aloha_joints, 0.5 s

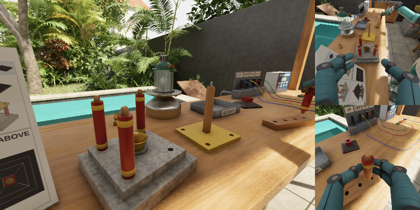R joints 27 63 10 68 -138 48 -76, 574 -719 989, 75 -40 -53, -46 -89 1, 17, tips 0 -17 144, 12 16 146, -12 17 146. L joints 28 80 5 131 -68 56 -104, 378 174 1140, 36 -77 -53, -91 -42 -1, 63, tips 0 41 145, 12 -40 147, -12 -39 146. Torso joints 482. Base. Head -14 16. Camera 199 -23 1084, 93 -23 -28, -24 -97 0
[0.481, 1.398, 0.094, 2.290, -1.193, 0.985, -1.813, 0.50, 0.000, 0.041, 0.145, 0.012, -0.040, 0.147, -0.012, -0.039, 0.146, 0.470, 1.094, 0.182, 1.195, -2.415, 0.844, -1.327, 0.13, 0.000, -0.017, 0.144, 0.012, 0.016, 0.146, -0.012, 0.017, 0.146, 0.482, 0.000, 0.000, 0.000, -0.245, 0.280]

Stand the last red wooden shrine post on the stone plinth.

[0.481, 1.399, 0.098, 2.291, -1.191, 0.985, -1.812, 0.50, 0.000, 0.041, 0.145, 0.012, -0.040, 0.147, -0.012, -0.039, 0.146, 0.264, 1.130, 0.283, 1.601, -2.239, 0.948, -1.357, 0.02, 0.000, 0.002, 0.135, 0.012, 0.001, 0.140, -0.012, 0.001, 0.140, 0.481, 0.000, 0.000, 0.000, -0.244, 0.279]
